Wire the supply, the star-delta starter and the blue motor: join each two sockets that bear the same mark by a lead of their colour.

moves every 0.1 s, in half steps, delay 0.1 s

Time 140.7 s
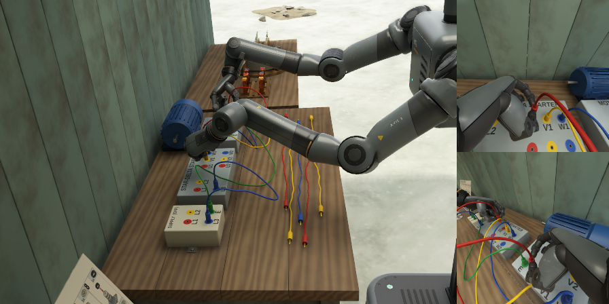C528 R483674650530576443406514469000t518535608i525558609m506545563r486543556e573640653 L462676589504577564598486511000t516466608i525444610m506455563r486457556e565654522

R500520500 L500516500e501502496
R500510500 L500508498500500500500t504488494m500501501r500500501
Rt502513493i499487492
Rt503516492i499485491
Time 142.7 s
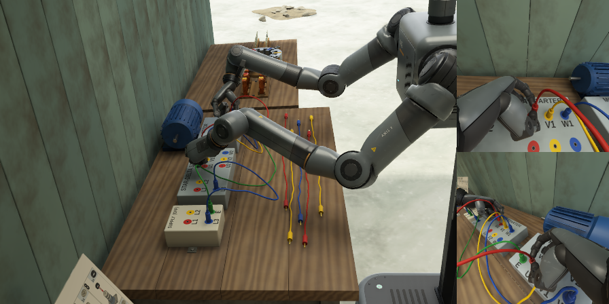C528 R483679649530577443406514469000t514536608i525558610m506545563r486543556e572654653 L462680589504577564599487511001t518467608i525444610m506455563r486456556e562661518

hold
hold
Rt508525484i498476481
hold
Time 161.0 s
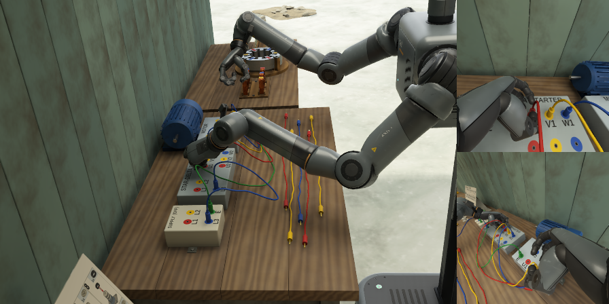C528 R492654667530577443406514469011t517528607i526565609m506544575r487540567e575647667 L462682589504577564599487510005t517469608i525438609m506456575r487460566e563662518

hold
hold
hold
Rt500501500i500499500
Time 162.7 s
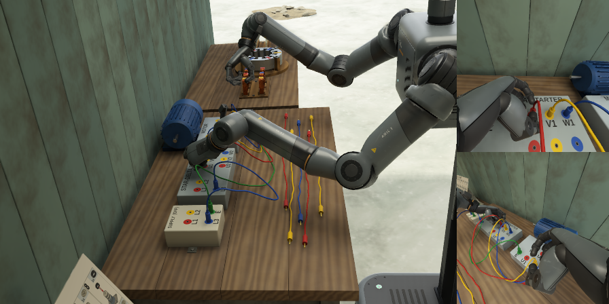C528 R498654664522585452404512476006t517531607i525562609m506544575r487540567e586654673 L462682589504577564599486510005t517469608i525438609m506456575r487460566e563662518

R551498435520508508500
R546498426521508510500
R540498417520508508500
R531498413520508508500
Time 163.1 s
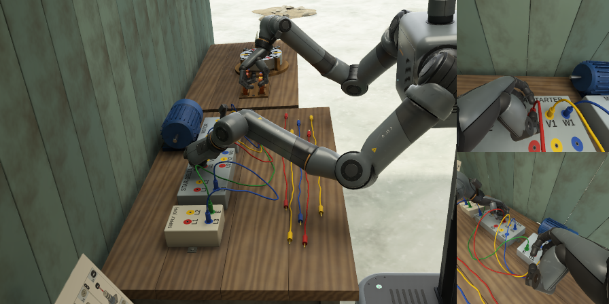C528 R508654651513593466402508484006t517531607i525562609m506544575r487540567e596663671 L462682589504577564599486510005t517469608i525438609m506456575r487460566e563662518

R522498417520508508500
R511512425521508510500
R502532436521508510500
R498572449520508508500
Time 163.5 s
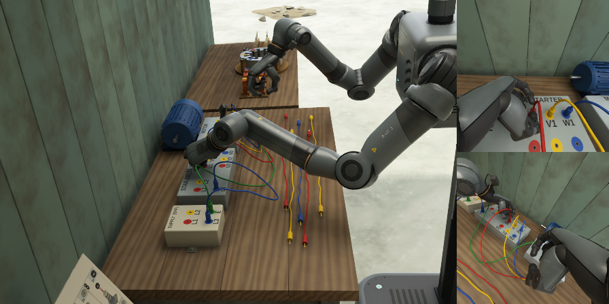C528 R513655633505598481400503492006t517531607i525562609m506544575r487540567e599666669 L462682589504577564599486510005t517469608i525438609m506456575r487460566e563662518

R498612464520508508500
R498634476516506509500
R499634488512504507500
R501608496507502503500
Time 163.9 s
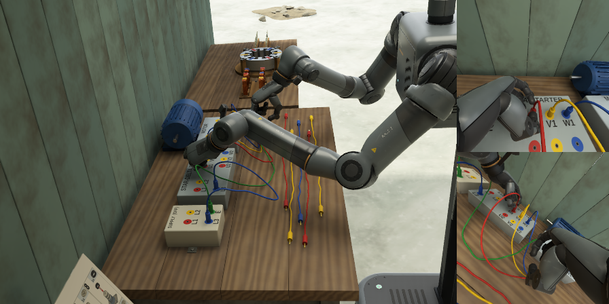C528 R512677625498600496400498498006t517531607i525562609m506544575r487540567e607670667 L462682589504577564599486510005t517469608i525438609m506456575r487460566e563662518

R502574500
R500552502
R500546502
R500538500
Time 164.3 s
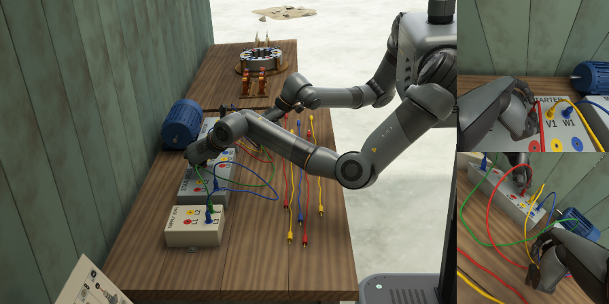C528 R513695624497600499400497498006t517531607i525562609m506544575r487540567e615673666 L462682589504577564599486510005t517469608i525438609m506456575r487460566e563662518

R500530500
R500520500
R500512500
hold
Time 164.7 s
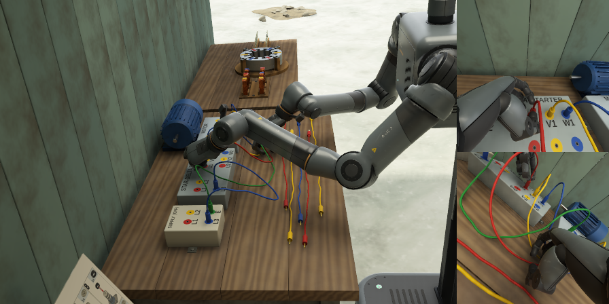C528 R513702624497600498400497498006t517531607i525562609m506544575r487540567e617674665 L462682589504577564599486510005t517469608i525438609m506456575r487460566e563662518

R500502500
hold
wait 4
R499500502
hold
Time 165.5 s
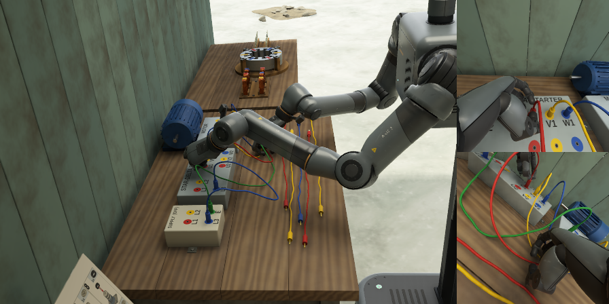C528 R513703624497600498400497498006t517531607i525562609m506544575r487540567e617674665 L462682589504577564599486510005t517469608i525438609m506456575r487460566e563662518

hold
Rt500502500i500499499
Rt500506501i499495500
Rt500505500
Rt500504500i499495500
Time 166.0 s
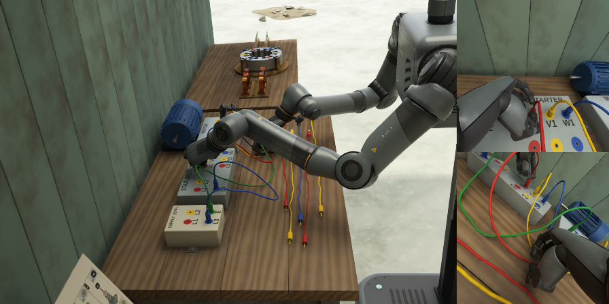C528 R512703625497600499400497498001t517534608i525559609m506544575r487540567e617674665 L462682589504577564599486510005t517469608i525438609m506456575r487460566e563662518

Rt500503500i499495500
Ri499495500
Rt500503500i499495500
Rt500504500i499495499
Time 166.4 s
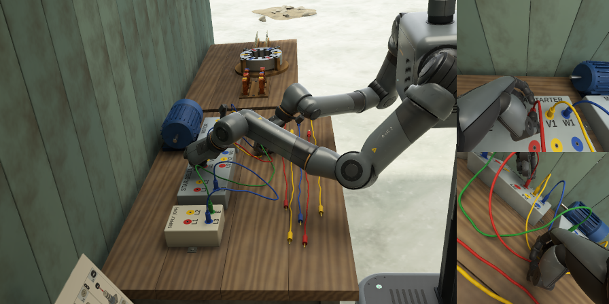C528 R512703625497600498400497498000t517537608i524553609m506544575r487540567e617674665 L462682589504577564599486510005t517469608i525438609m506456575r487460566e563662518

Rt500504500i499495499
Rt500505499i500495498
Rt500503498i500497498
Rt501506497i500494496m500500498r500500498
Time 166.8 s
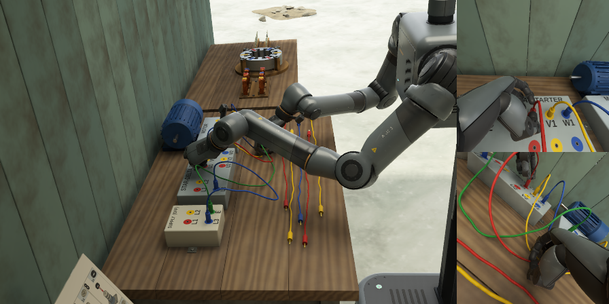C528 R512703625497600498400497498000t517539609i524552610m506544575r487540567e617674665 L462682589504577564599486510005t517469608i525438609m506456575r487460566e563662518

Rt501509495i499491494m500500497r500500497
hold
Rt501509495m500500497r500500497
Rm500500497r500500497
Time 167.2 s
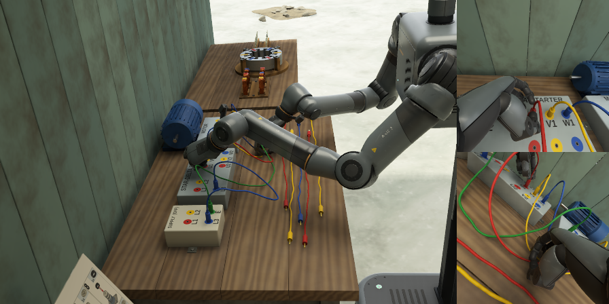C528 R512703625497600498400497498000t518539609i524552610m506544572r487540564e617674665 L462682589504577564599486510005t517469608i525438609m506456575r487460566e563662518

Rm500500497
Rm500500497r500500497
Rm500500497
Rm500500497r500500497
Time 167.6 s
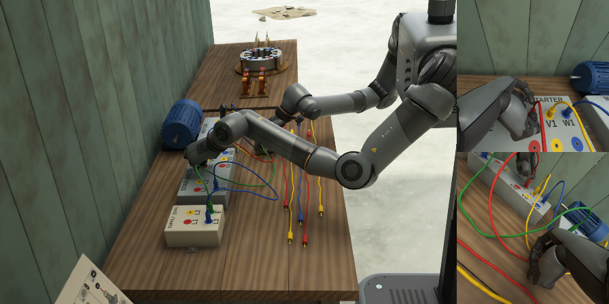C528 R512703625497600498400497498000t518539608i524552610m506544568r487540560e617674665 L462682589504577564599486510005t517469608i525438609m506456575r487460566e563662518

Rm500500497
Rm500500497r500501498
Rm500501498
Rr500501499
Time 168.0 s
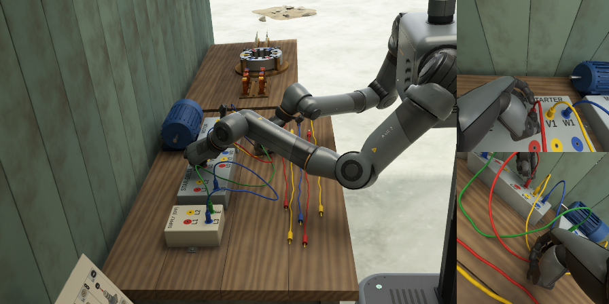C528 R512703625497600498400497498000t518539608i524552610m506544564r487541557e617674665 L462682589504577564599486510005t517469608i525438609m506456575r487460566e563662518

R502496500r500501499
R502490500r500501499
R506478499r500501499
R514464499
R522450497
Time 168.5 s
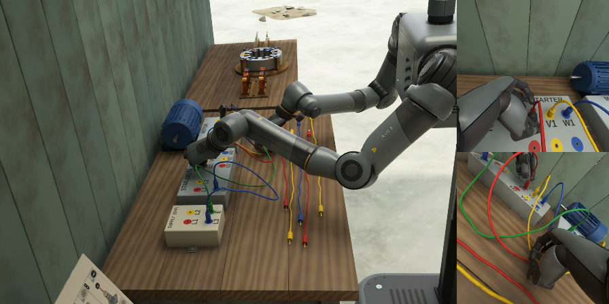C528 R513701624497600499400497498000t518539609i524551610m506545564r486542556e617674666 L462682589504577564599486510005t517469608i525438609m506456575r487460566e563662518

R528440498
R532432497
R534430496
R532426497500502500500
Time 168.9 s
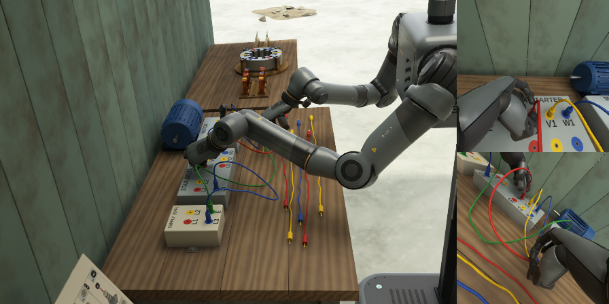C528 R519688624497600498400497498000t518539609i524551610m506545564r486543556e618673667 L462682589504577564599486510005t517469608i525438609m506456575r487460566e563662518

R528422498500504500500
R523418503500506500500
R519416512502508500500e458490504
R513418522501510498500e454486505
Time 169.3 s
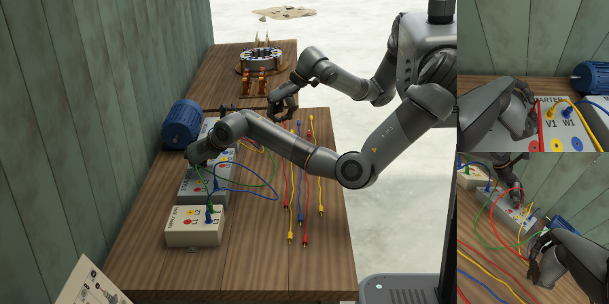C528 R525671624496600498400496501000t518539609i524551610m506545564r486543556e614672667 L462682589504577564599486510005t517469608i525438609m506456575r487460566e563662518

R510424535500512498500e459486501
R510440545500514500500e474490504
R512458551500514500500
R504474552500512498500
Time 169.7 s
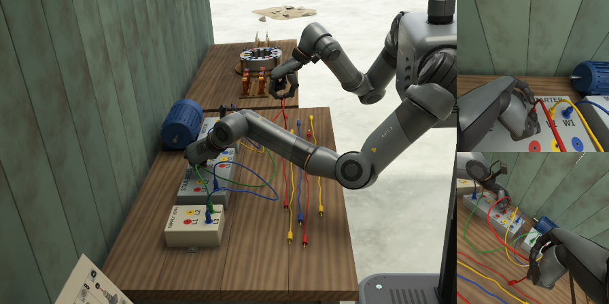C528 R528655631496600499401496510000t518539609i524551610m506545564r486543556e606669668 L462682589504577564599486510005t517469608i525438609m506456575r487460566e563662518

R494490555500512500500
R484506555502512500500
R476516557502512500500
R469520552500512500500
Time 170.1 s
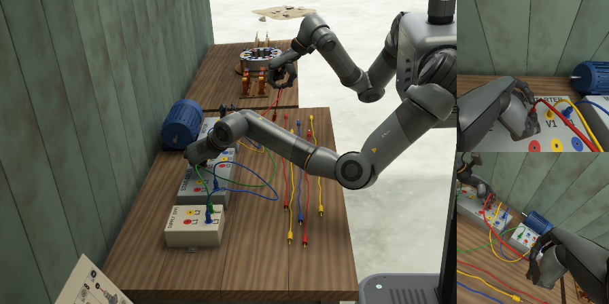C528 R527652643497600499402497520000t518539609i524551610m506545564r486543556e607669670 L462682589504577564599486510005t517469608i525438609m506456575r487460566e563662518

R467522545500510500500
R475518533502506500500
R482514521502504501500
R490508511500502502500
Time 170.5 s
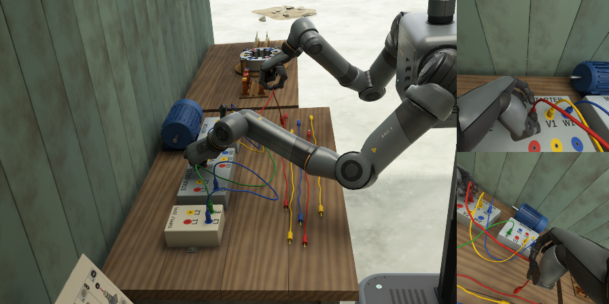C528 R520657653497600500404497527000t518539609i524551610m506545564r486543556e609668671 L462682589504577564599486510005t517469608i525438609m506456575r487460566e563662518

hold
hold
hold
hold
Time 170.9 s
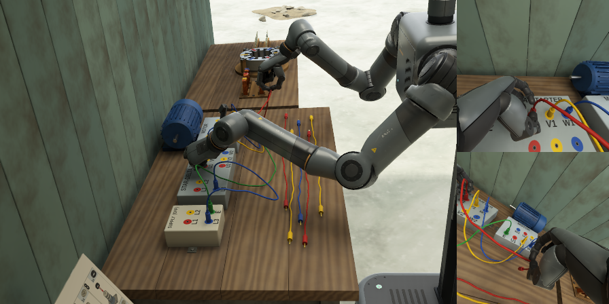C528 R519658654497600500404497527000t518539609i524551610m506545564r486543556e609668671 L462682589504577564599486510005t517469608i525438609m506456575r487460566e563662518

hold
hold
hold
hold
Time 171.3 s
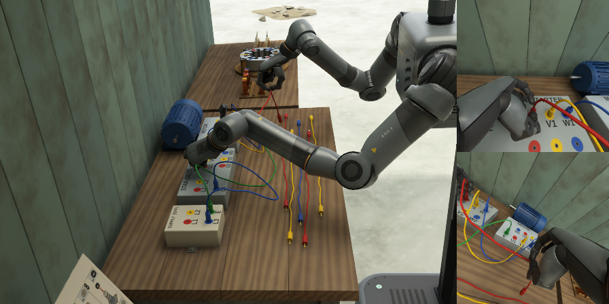C528 R519658654497600500404497527000t518539609i524551610m506545564r486543556e609668671 L462682589504577564599486510005t517469608i525438609m506456575r487460566e563662518

hold
hold
hold
hold
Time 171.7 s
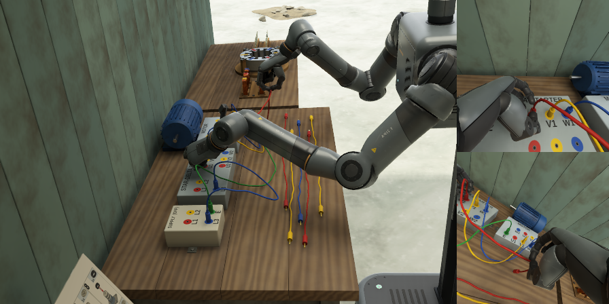C528 R519658654497600500404497527000t518539609i524551610m506545564r486543556e609668671 L462682589504577564599486510005t517469608i525438609m506456575r487460566e563662518

hold
hold
hold
hold
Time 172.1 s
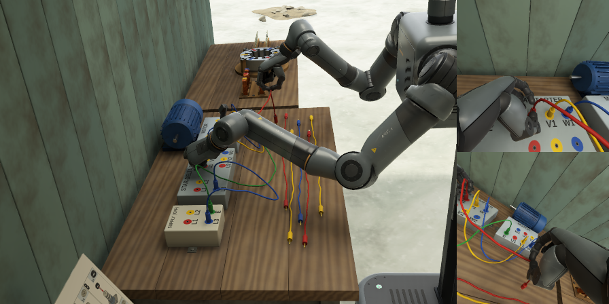C528 R519658654497600500404497527000t518539609i524551610m506545564r486543556e609668671 L462682589504577564599486510005t517469608i525438609m506456575r487460566e563662518

hold
hold
hold
hold
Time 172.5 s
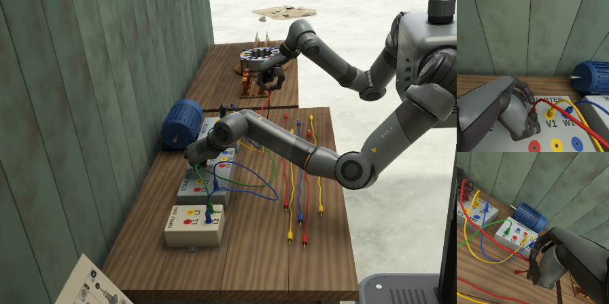C528 R519658654497600500404497527000t518539609i524551610m506545564r486543556e609668671 L462682589504577564599486510005t517469608i525438609m506456575r487460566e563662518

hold
hold
hold
hold
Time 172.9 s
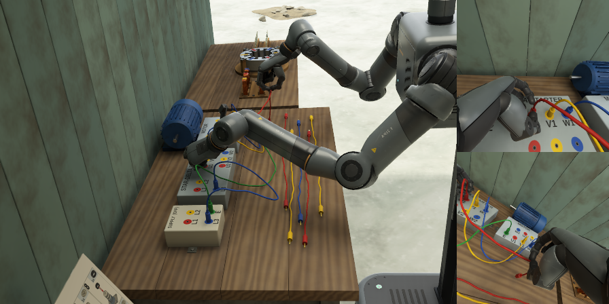C528 R519658654497600500404497527000t518539609i524551610m506545564r486543556e609668671 L462682589504577564599486510005t517469608i525438609m506456575r487460566e563662518

hold
hold
hold
hold
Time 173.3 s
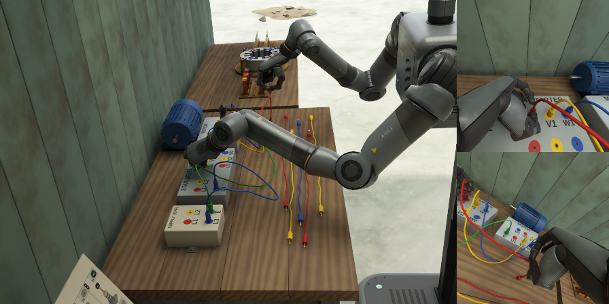C528 R519658654497600500404497527000t518539609i524551610m506545564r486543556e609668671 L462682589504577564599486510005t517469608i525438609m506456575r487460566e563662518

hold
hold
hold
hold
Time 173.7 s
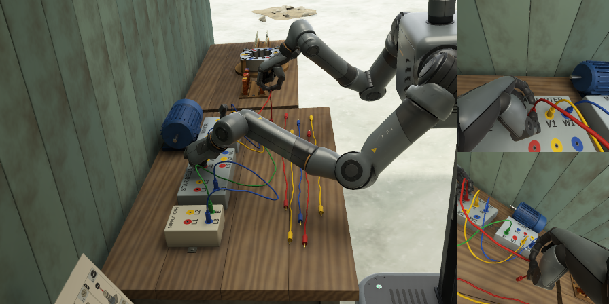C528 R519658654497600500404497527000t518539609i524551610m506545564r486543556e609668671 L462682589504577564599486510005t517469608i525438609m506456575r487460566e563662518

hold
hold
R500504500
R500510500
R501520496
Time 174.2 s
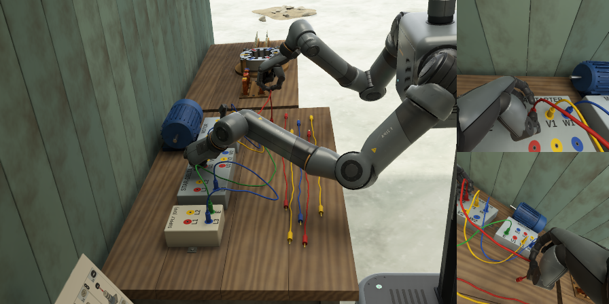C528 R519658654497600500404497527000t518539609i524551610m506545564r486543556e609668671 L462682589504577564599486510005t517469608i525438609m506456575r487460566e563662518

R500530490
R498540482
R496550472
R496556464
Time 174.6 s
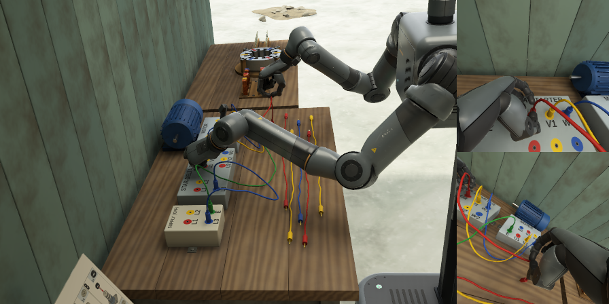C528 R519664652497600500404497527000t518539609i524551610m506545564r486543556e613670670 L462682589504577564599486510005t517469608i525438609m506456575r487460566e563662518

R496558456
R495558452
R494558450
R494558450
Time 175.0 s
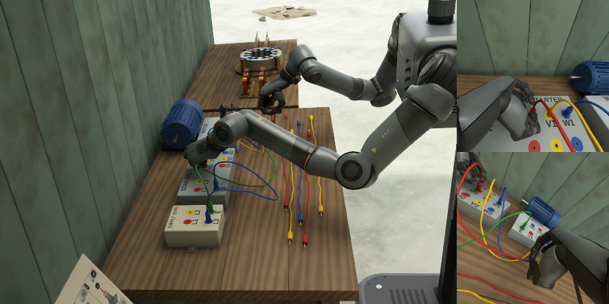C528 R518677643497600500404497527000t518539609i524551610m506545564r486543556e616673667 L462682589504577564599486510005t517469608i525438609m506456575r487460566e563662518

R494558450
R494556450
R495554452
R497544460e499506488
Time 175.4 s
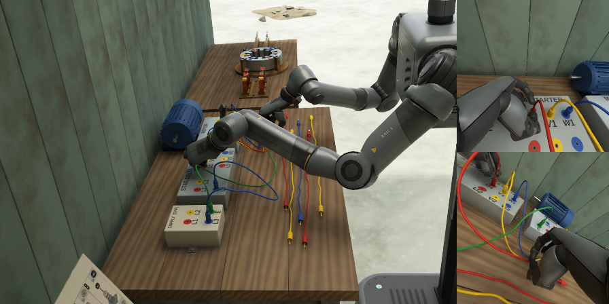C528 R517690632497600500404497527000t518539609i524551610m506545564r486543556e617676662 L462682589504577564599486510005t517469608i525438609m506456575r487460566e563662518

R497534468e498504490
R497522478e498502490
R499514486
hold
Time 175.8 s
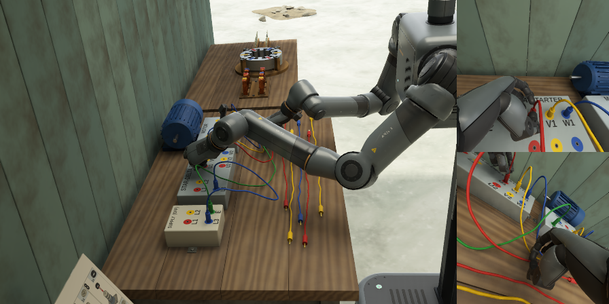C528 R516698624497600500404497527000t518539609i524551610m506545564r486543556e617677659 L462682589504577564599486510005t517469608i525438609m506456575r487460566e563662518

hold
hold
Rt501507496i500493495r500500501
Rt500499498i500503498m500499504r500499505
Rt500489499i501513499m500499508r500498508
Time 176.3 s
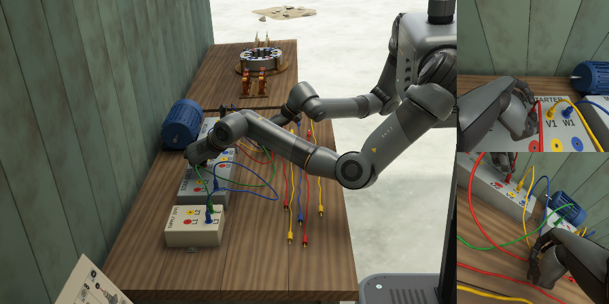C528 R516699624497600500404497527000t518539609i524552610m506545564r486543556e617677658 L462682589504577564599486510005t517469608i525438609m506456575r487460566e563662518

Rt500486500i502516500m500500508r500500507
Ri501514501m500500506r500499506
Rm500500504
Ri500502500
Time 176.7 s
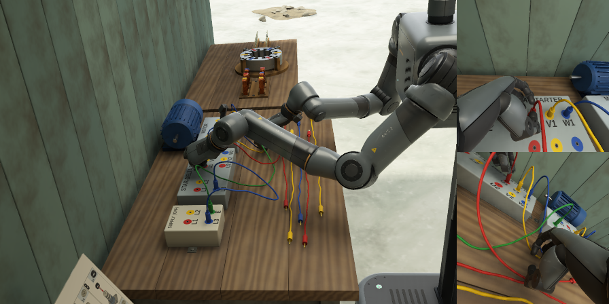C528 R516699624497600500404497527013t517527608i526566609m506544572r487541565e617677659 L462682589504577564599486510005t517469608i525438609m506456575r487460566e563662518

hold
hold
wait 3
R500498500
hold
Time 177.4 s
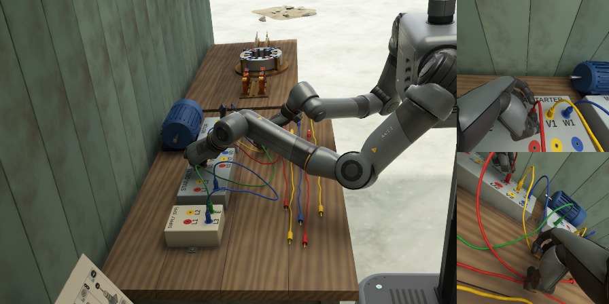C528 R516699624497600500404497527015t517525608i526569609m506544575r487540566e617677659 L462682589504577564599486510005t517469608i525438609m506456575r487460566e563662518

R500492500
R500484500
R500470500
R501458498
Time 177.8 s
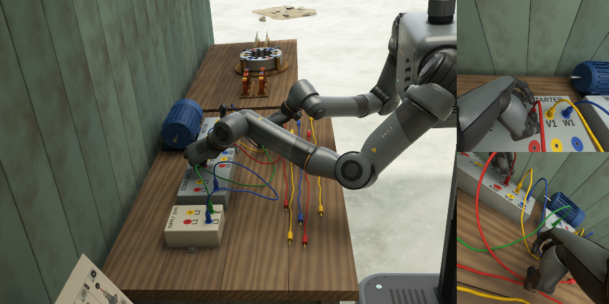C528 R516696624497600500404497527015t517525608i526569609m506544575r487540566e617677658 L462682589504577564599486510005t517469608i525438609m506456575r487460566e563662518

R500450498
R500446500
R500456500
R500478500
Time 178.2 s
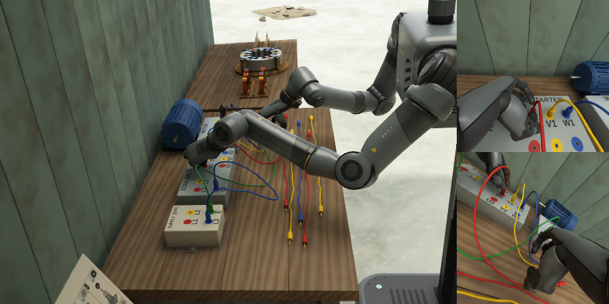C528 R516685624496600500404497527015t517525608i526569609m506544575r487540566e613676658 L462682589504577564599486510005t517469608i525438609m506456575r487460566e563662518

hold
hold
hold
R500466500502500500500t500501499i500499499
R501434504506498501500t500504499i500496499m500500499r500500499
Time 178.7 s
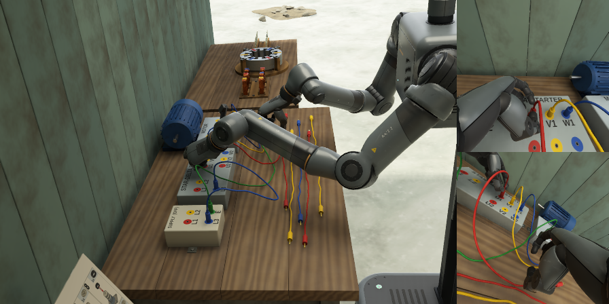C528 R516684624497600500404497527015t517525608i526569609m506544575r487540566e611676658 L462682589504577564599486510005t517469608i525438609m506456575r487460566e563662518

R504432518523494503500t500503500i500497500m500500501r500500501
R506446542542490505500t500501500i500499500m500499500r500499500e470470546
R508470576552486504500t500504499i500497499m500500498r500500498e501464574
R510492606557484505500t500498500i500499500m500501500r500501500e535462586
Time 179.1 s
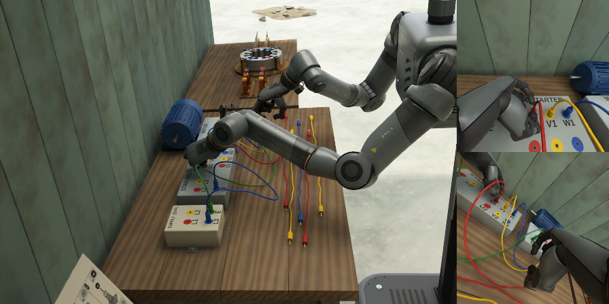C528 R516670629494598517403491522011t517527608i526566609m506544575r487540567e604672662 L462682588504577564599486510005t517469608i525438609m506456575r487460566e563662518

R513504608555484506500t500501499i500496499m500500499r500500499e552460584
R511512592555484506500t500499501i500501501m500500502r500500501
R507552558555486506500
R504594526553486506500m500500501r500500501
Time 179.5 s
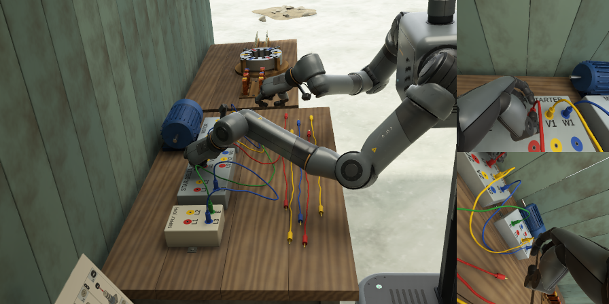C528 R519670652486583555402481504009t517528607i525563608m506544574r487540566e613663680 L462682589504577564599486510005t517469608i525438609m506456575r487460566e563662518

R501606506536490504500
R500594500515496501500e514506497
R500554500504498501500
R502518500
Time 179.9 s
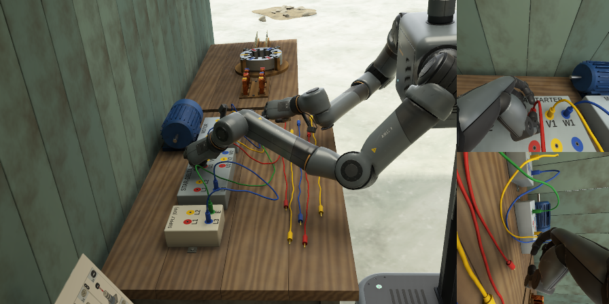C528 R519689656480564574403479491010t517528608i526565609m506544575r487540567e619662682 L462682589504577564599486510005t517469608i525438609m506456575r487460566e563662518

hold
hold
R500512498
R500528498498498499500
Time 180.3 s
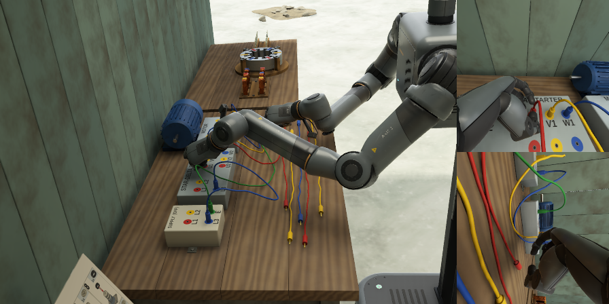C528 R519692656479564574403479491010t517528608i526565609m506544575r487540567e620662682 L462682589504577564599486510005t517469608i525438609m506456575r487460566e563662518

R499536502
R498536509498498500500
R496524519
R494512528
